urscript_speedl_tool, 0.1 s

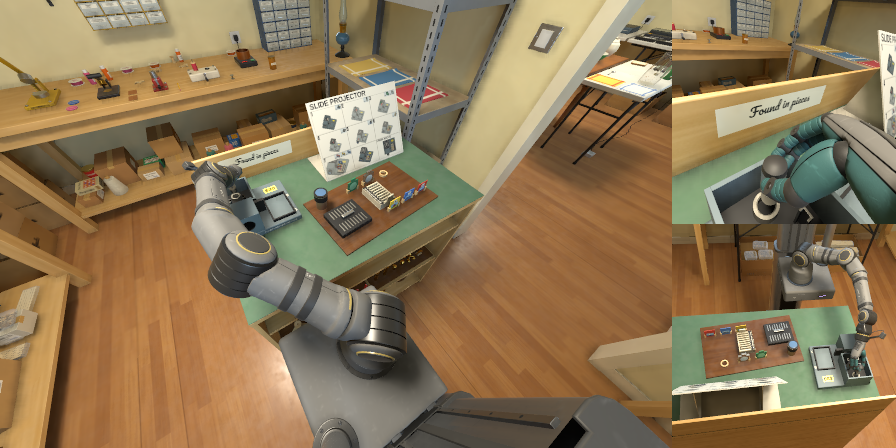R -366 515 591, -49 82 30, 49 -2 87, 19, tips 13 22 104, 20 55 105, 5 54 105. Base. Camera 641, 0 79 62, 100 0 0

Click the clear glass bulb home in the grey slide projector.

speedl(in_tool([0.000, 0.000, 0.000, 0.00, 0.00, 0.00]), a=5)
rq_move(240)
set_thumb([0.000, 0.000, 0.000])
set_index([0.000, 0.000, 0.000])
set_middle([0.000, 0.000, 0.000])
set_base([0.000, 0.000, 0.00])
